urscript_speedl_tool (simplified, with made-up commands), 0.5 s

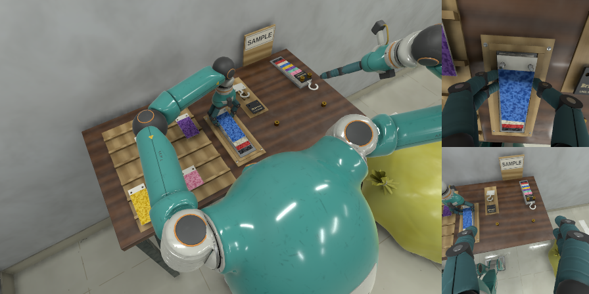R 341 480 584, -23 73 64, 93 -4 37, 126, tips 0 -75 146, 12 74 147, -12 74 147. L -7 775 661, -1 100 -1, 87 1 50, 52, tips 0 35 145, 12 -34 147, -12 -34 147. Base. Camera 811, -2 83 56, 100 3 0

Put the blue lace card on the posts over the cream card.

right: speedl(in_tool([0.000, 0.000, 0.000, 0.00, 0.00, 0.00]), a=5)
right: rq_move(0)
right: set_thumb([0.000, 0.000, 0.000])
right: set_index([0.000, 0.000, 0.000])
right: set_middle([0.000, 0.000, 0.000])
left: speedl(in_tool([0.000, 0.000, -0.008, 0.00, 0.00, 0.00]), a=5)
left: rq_move(126)
left: set_thumb([0.000, 0.015, 0.000])
left: set_index([0.000, -0.016, 0.000])
left: set_middle([0.000, -0.016, 0.000])
set_base([0.000, 0.000, 0.000])
